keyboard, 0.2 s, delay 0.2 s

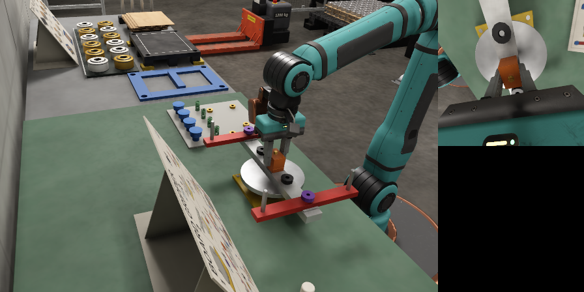R 162 533 776, 0 100 0, -93 0 -37, 32. Base. Camera 632, 2 54 84, 100 -4 0

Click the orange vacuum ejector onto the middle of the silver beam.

> z14
